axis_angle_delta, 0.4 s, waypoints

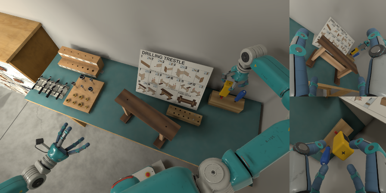R 343 -652 263, -1 0 -100, 64 -77 -1, 60, tips 0 -37 123, 37 0 123, 0 36 123, -37 0 123. L 419 132 309, 45 -89 -8, 5 -7 100, 126, tips 0 73 123, 73 0 123, 0 -73 123, -73 0 123. Base. Camera 116 -114 1025, 42 -13 -90, -42 -91 -7

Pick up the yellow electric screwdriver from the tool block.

right position: 0.2 -1.4 0.2; rotation: 0.02 0.03 1.00 2.2; gripper: 6.0; thumb: 0.0 0.0 0.0; index: 0.1 0.0 0.0; middle: 0.0 0.0 0.0; ring: 0.0 0.0 0.0
left position: 0.0 0.0 0.0; thumb: 0.0 0.0 0.0; index: 0.0 0.0 0.0; middle: 0.0 0.0 0.0; ring: -0.1 0.0 0.0
base: 0.0 0.0 0.0
